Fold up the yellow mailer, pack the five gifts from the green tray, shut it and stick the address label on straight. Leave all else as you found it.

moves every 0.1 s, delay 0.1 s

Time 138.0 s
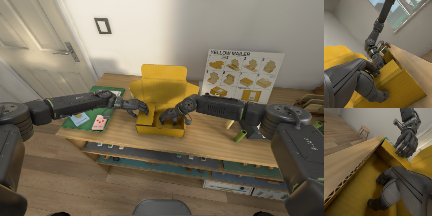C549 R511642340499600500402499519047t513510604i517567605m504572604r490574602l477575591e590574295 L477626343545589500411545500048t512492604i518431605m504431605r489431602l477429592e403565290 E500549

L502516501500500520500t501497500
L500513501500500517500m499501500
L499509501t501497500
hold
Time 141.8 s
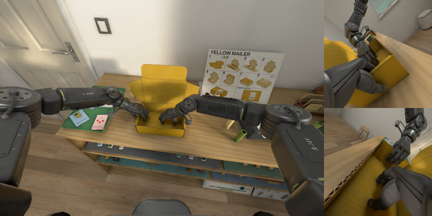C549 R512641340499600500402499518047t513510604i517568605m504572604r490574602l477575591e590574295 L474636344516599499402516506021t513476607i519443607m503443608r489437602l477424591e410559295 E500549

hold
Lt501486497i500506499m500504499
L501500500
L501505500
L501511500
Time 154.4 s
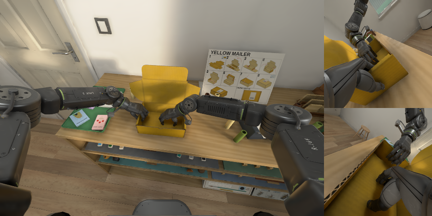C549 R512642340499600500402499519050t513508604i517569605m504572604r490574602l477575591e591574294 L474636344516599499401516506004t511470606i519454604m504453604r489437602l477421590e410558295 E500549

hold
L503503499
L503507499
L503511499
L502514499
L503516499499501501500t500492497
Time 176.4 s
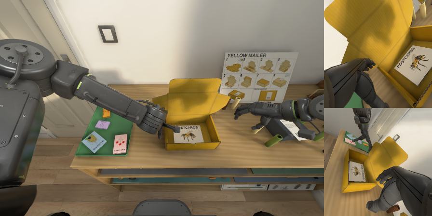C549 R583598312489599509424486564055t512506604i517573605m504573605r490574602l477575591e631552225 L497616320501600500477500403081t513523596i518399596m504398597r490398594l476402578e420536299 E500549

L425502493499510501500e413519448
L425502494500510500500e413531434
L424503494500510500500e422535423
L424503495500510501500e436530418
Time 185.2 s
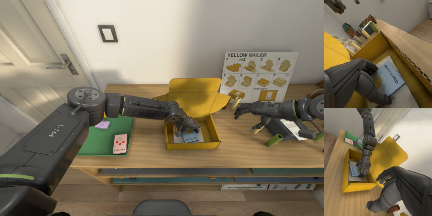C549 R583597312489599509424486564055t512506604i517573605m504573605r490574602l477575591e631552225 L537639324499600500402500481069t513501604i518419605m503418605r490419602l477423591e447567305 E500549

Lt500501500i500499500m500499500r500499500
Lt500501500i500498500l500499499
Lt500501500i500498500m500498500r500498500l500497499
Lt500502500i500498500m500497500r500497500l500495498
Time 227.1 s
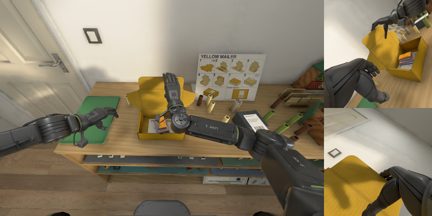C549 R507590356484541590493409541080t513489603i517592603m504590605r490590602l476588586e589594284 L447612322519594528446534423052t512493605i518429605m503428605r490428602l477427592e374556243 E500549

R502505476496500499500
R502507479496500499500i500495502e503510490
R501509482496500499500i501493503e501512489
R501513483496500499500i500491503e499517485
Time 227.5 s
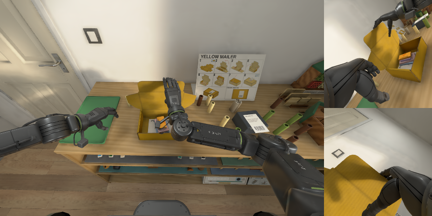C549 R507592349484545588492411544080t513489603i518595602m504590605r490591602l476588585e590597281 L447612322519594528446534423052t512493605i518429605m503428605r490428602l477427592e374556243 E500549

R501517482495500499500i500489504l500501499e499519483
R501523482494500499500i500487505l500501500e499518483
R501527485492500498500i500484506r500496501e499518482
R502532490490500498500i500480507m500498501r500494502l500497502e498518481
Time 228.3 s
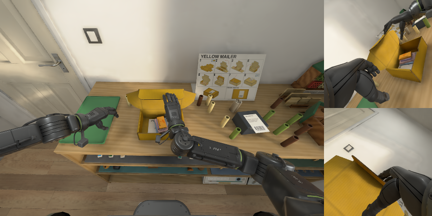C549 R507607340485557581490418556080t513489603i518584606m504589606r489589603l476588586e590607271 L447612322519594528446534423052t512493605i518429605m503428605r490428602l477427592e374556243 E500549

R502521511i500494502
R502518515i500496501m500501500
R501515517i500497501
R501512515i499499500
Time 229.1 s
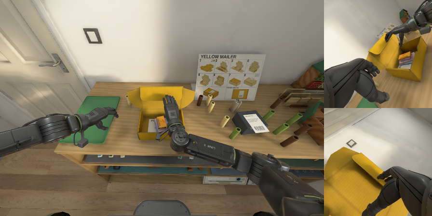C549 R507615347486558580490418557080t513489603i517583606m504592605r489590602l476588586e587608271 L447612322519594528446534423052t512493605i518429605m503428605r490428602l477427592e374556243 E500549

R502489482i500505498m500495501
R501480478499500500500i500505498m500495501e507497499
R501473477i500505498e507495501
R501468472501500500500i500506498e504501495
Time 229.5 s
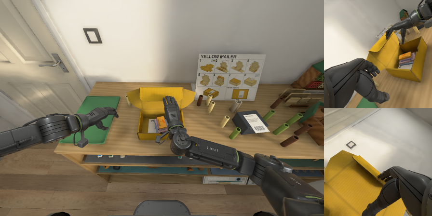C549 R507611342486558580490419557080t513489603i517586605m504588605r489590602l476588586e589608270 L447612322519594528446534423052t512493605i518429605m503428605r490428602l477427592e374556243 E500549

R501468467503500500500e499512483
R501477474m500501500e497514483
R502488486i501500500m500502500
Ri500499501
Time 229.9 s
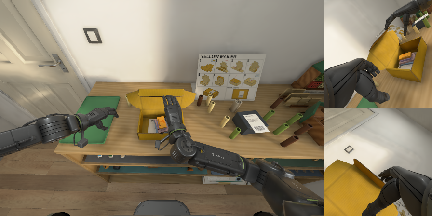C549 R507601332486557581490418556080t513489603i518591604m504588605r489590602l476588586e589611266 L447612322520594528446534423052t512493605i518429605m503428605r490428602l477427592e374556243 E500549

hold
R501500499
hold
hold
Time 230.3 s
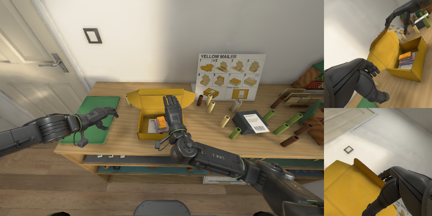C549 R508600332486556581490417555080t513489603i517588605m504589605r489590602l476588586e589611265 L447612322519594528446534423052t512493605i518429605m503428605r490428602l477427592e374555243 E500549

hold
R500500498
hold
hold
hold
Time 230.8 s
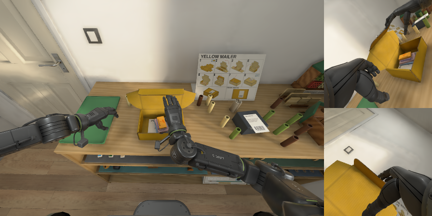C549 R507601332486556581490417555080t513489603i517588605m504589605r489590602l476588586e589611265 L447612322519594528446534423052t512493605i518429605m503428605r490428602l477427592e374556243 E500549

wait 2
Le501504498
hold
Le501505498
Le501504498
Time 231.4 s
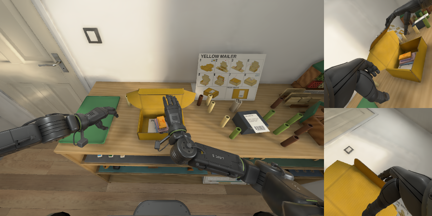C549 R507600332486557581490417556080t513489603i517588605m504589605r489590602l476588586e589611266 L447611322520594528446534423052t512493605i518429605m503428605r490428602l477427592e374556242 E500549

Re500498500 Le500510497
hold
Le501510496
L501499499e502512497
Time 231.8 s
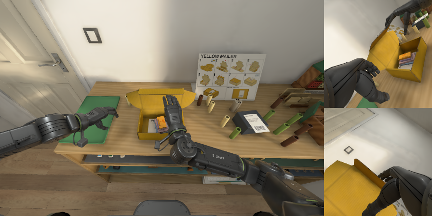C549 R507600332486556581490417555080t513489603i517588605m504589605r489590602l476588586e589611266 L447611322519594528446534423052t512493605i518429605m503428605r490428602l477427592e374558242 E500549

Le501512496
Le501514495
Le502516495
Le503521493
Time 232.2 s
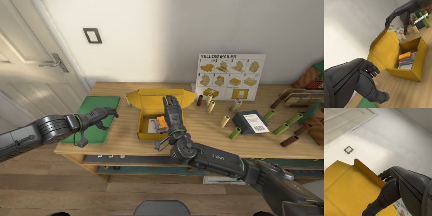C549 R507601332486556581490417555080t513489603i517588605m504589605r489590602l476588586e589611265 L447611322520594528446534423052t512493605i518429605m503428605r490428602l477427592e375562240 E500549

Le505526492
L501499499e507534490
Le511543488
Le517552486
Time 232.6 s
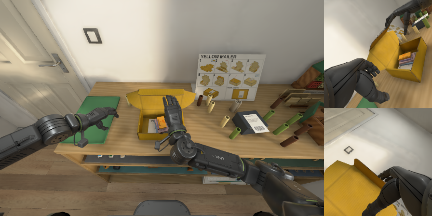C549 R507601332486556581490417555080t513489603i517588605m504589605r489590602l476588586e589611265 L447612322520594528446534423052t512493605i518429605m503428605r490428602l477427592e376571237 E500549

Le525559486
Le533563488
L501500499e530552492
Le519530496
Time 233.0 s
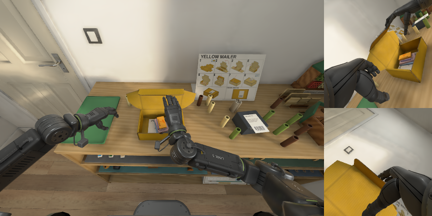C549 R507601332486556581490417555080t513489603i517588605m504589605r489590602l476588586e589611266 L447612322520594528447534423052t512493605i518429605m503428605r490428602l477427592e386595232 E500549

hold
hold
hold
R526499500496495499500t500503501i500497501m500497500r500497500l500498501 L499499506500493490500t500497500i500502500m500503500r500503500l500503500
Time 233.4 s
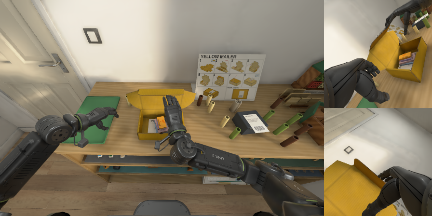C549 R507601332486556581490417555080t513489603i517588605m504589605r489590602l476588586e589611265 L447612322520594528446534423052t512493605i518429605m503428605r490428602l477427592e388598231 E500549

R552498501492490498500t499508502i500492501m500492500r500492500l500494503 L497498513501485480500t500495500i500505500m500505500r500505500l500505500
R572497501489486498500t499511501i500489500m500488500r500489500l500492504e584438476 L497498518501480473500r500505500
R574498501488487500500t500512500m500488500r500489500e579428470 L498498518501478471500t500496500i500505500m500505500r500505500l500504500
R565500506489493509500t500510499i500496498m500488500r500489500l501494503e556442468 L497499519501478471500t500496500i500505500m500504500r500504500l500503500
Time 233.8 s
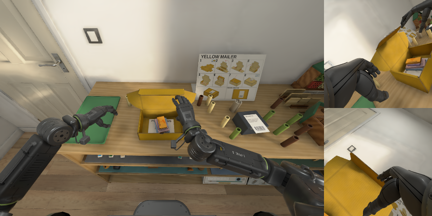C549 R524601332478564573481423561067t512498605i517577607m504580605r489581602l476581589e614593258 L447611327536587533470544416043t512489605i517433605m503433605r490433602l477432592e396607228 E500549

R551503512491501520500t500510500i500494499m500488500r500489500l501491502 L495500519501477470500t500496500
R536506515493508528500t500512500i500489500m500489500r500489500l500489502 L495500519501477470500t500495499
R527507517495512531500t500507500i500496500m500499500r500495500l500493500 L495500519501477470500t501483496i500509498m500505499
R522507516496514532500t501520497i500491499m500497499r500496500l499496499 L497500519501478471500t500499500i501500500m500501500
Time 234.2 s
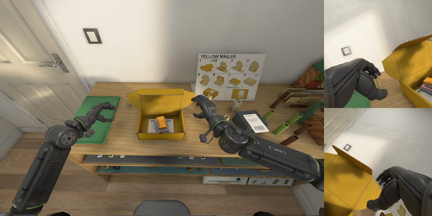C549 R540602335464566566495428569047t513509605i517570605m504567605r490569602l478571593e621586250 L446610334553573544506549413036t512485605i517437605m503436605r490436602l477434592e408617226 E500549

R520508516496514533500t500501500i500497500m500497500r500497500l499503498 L498500519501478471500i500498500
R519508516496514533500t500507499i500494499m500496499l499499499e488522493 L499500519501478471500m500498501e561521508
R518508516496515533500t502518495i500487498m500491499l500498500 L498500519501477470500e554515509
R517507516496515532500t500497500i500499500m500499500 L498500519501477470500t500502500e549510510
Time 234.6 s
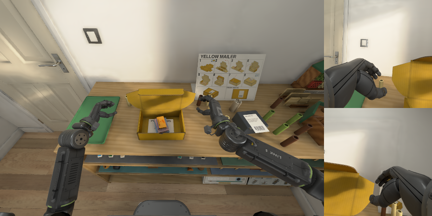C549 R548604342450550570539440570030t513520604i517563605m504563605r490564603l477568592e617594246 L445610342562549562549538421033t512483604i518437605m503437605r490436602l477434592e433627228 E500549

R517508515495515532500m500501501 L499500519501477470500e550507513
R517507515495514532500t499486503 L499499522501477471500e554503519
R517508516496514533500 L501499527501478472500e554500527
R516508519496515533500e473528499 L506499541501483478500e539496540
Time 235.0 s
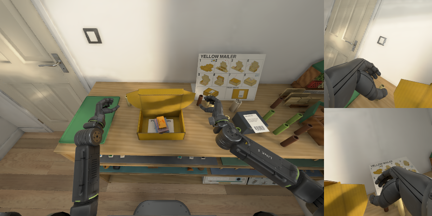C549 R554607349446534577569466564033t513517604i517562605m504563605r490564603l477566592e611602245 L444609351556527578578514439035t512484604i517437605m503437605r490436602l477434592e451629234 E500549

R513507524496514531500e462536500 L510499552500489485500e520493549
R505505538496511523500e454534515 L509498542e506493539
R496503549498507515500e456523531 Le502496521
R492500539499504507500 L500498505
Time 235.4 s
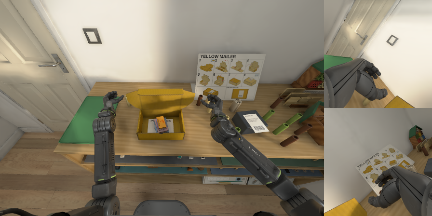C549 R558609359449519584585497553035t513515605i517562605m504563605r490564603l477566592e597613249 L447609366550517585586500450035t512485604i517437605m503437605r490436602l477434592e455627247 E500549

hold
R498498503
R500498499
hold
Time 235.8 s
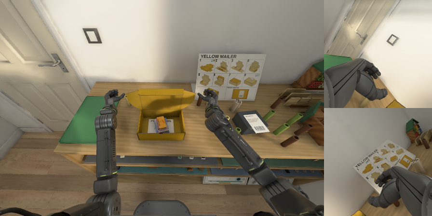C549 R557609367450517585586501551035t513515605i517562605m504563605r490564603l477566592e594614253 L447609366549517585587500450035t512485604i517437605m503437605r490436602l477434592e456627247 E500549

hold
hold
R499499500 L498500499
R499499500 L497500499
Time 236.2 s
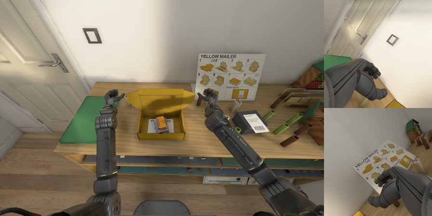C549 R557609367450517585586500551035t513515605i517562605m504563605r490564603l477566592e594614253 L447609367549518585587500450035t512485604i517437605m503437605r490436602l477434592e455627247 E500549

hold
R499500500
hold
hold
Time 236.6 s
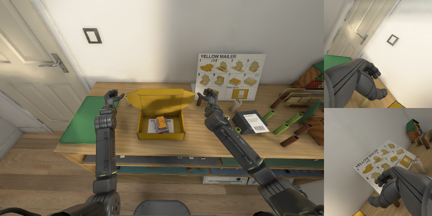C549 R557609368450517585586500551035t513515605i517562605m504563605r490564603l477566592e593614254 L447609367549518585587500450035t512485604i517437605m503437605r490436602l477434592e455627247 E500549

hold
Le496500500
Le483501499
Le468501498
Le458499499
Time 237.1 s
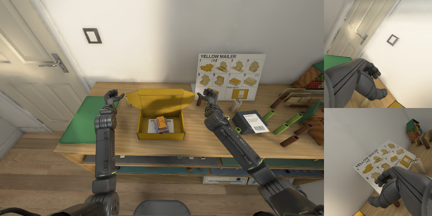C549 R557609368450517585586500551035t513515605i517562605m504563605r490564603l477566592e593614254 L447609367549518585587500450035t512485604i517437605m503437605r490436602l477434592e450627247 E500549

Le453496500
R497499499 L501499498e455494502
R491499498 L507499498501499500500e470495503
R486499497 L513498498e486497503
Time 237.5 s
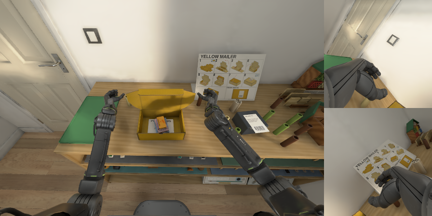C549 R557609368450517585586500551035t513515605i517562605m504563605r490564603l477566592e593614254 L447609367549518585587500450035t512485604i517437605m503437605r490436602l477434592e436626247 E500549

R486499497 L514499498e495498503
R490499496 L511499497e497499501
R494499493500501500500 L506499493500500500500
R496499489500502500500 L503499489500498500500
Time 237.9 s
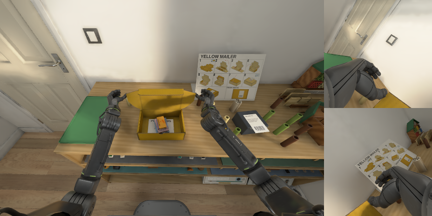C549 R552609367450517585586500550033t513517605i517562605m504563605r490564603l477566592e591615254 L451609366548517586587500451033t512482604i517437605m503437605r490436602l477434592e434625247 E500549

R496499484500506500500 L503500484500494500500e509504489
R495499479500509500500t500495500 L505500479500490500500t501504501e513505487
R492500475500513500500t500494500 L508500476500487500500t501506501e518506485
R489499474501514500500t500492500 L511499474500486500500t501508501e521506486
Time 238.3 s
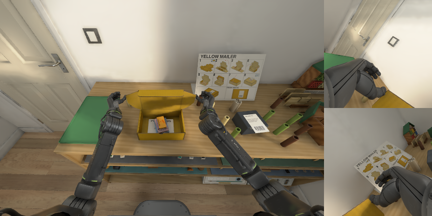C549 R552609362455518588589500545029t512520604i517563605m504563605r490564603l477565592e589617251 L451609361543517589590500456029t512479604i517437605m503437605r490436602l477434592e436626243 E500549

R485499475501512500500t500490501 L515498475500488499500t500511501e517504488
R482499477501509500500t501488501 L518499477501491499500t500513501e510502491
R479500481t500488501 L521500481t500513501e504501494
R477500485499501500500t500490501 L522500486500500500500t500511500e503501496
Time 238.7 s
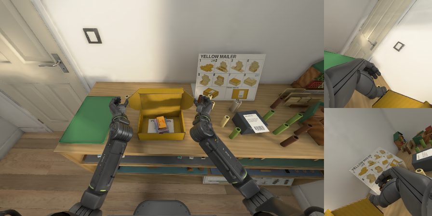C549 R548609353469517594595500531033t513517604i517563605m504563605r490564603l477565592e579623247 L456609352529517594596500471033t513483605i517437605m503437605r490436602l477434592e441628238 E500549

R476498491497494499500t499492500 L522499492497507501500e495499501
R478497497494486498500 L521497498494515503500
R481496504492477496500 L519496504492523504500t499503500
R485496507492473496500t499499500e539480516 L515496508491527505500t499501500
